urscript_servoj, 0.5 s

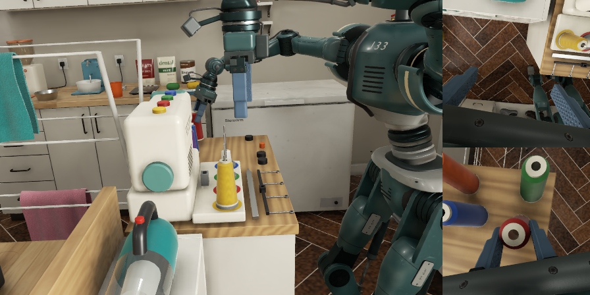R joints 103 70 -116 80 -81 52 -4, 551 -471 102, 41 9 -91, 21 -98 0, 38. L joints 133 43 -121 78 -61 97 -167, 502 306 328, 0 0 -100, -26 -96 0, 110. Torso joints 440. Base. Camera 618 960 480, -10 -94 -33, -99 13 -5
servoj([1.8011, 1.2178, -2.0272, 1.3998, -1.4160, 0.9154, -0.0769]) # right
rq_move(166) # right
servoj([2.3191, 0.7518, -2.1149, 1.3538, -1.0658, 1.6999, -2.9214]) # left
rq_move(0) # left
set_torso([0.440])
set_base([0.000, 0.000, 0.0000])

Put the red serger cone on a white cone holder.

servoj([2.0417, 1.2949, -2.0353, 1.7961, -1.5876, 1.1181, 0.3220]) # right
rq_move(177) # right
servoj([2.3202, 0.7507, -2.1144, 1.3515, -1.0650, 1.7020, -2.9223]) # left
set_torso([0.439])
